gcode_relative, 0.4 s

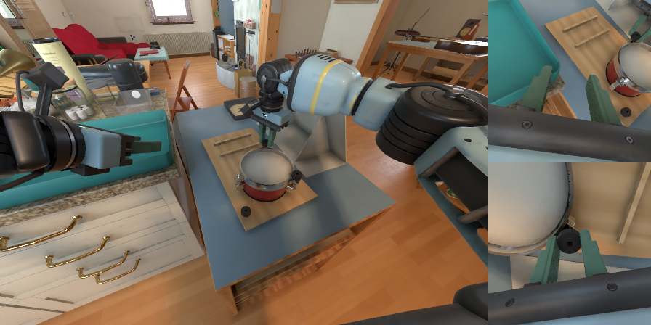R 665 -146 118, 1 1 -100, 79 61 1, 26. L 517 158 249, 73 -36 -58, -44 -90 0, 43. Base. Head -8 44. Camera 220 -11 456, 72 -9 -69, -13 -99 0

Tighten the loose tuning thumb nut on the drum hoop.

T1 G91 G1 X-0.2 Y-0.1 Z-0.1 A-0.1 B0.1 C-28.9 S0.0
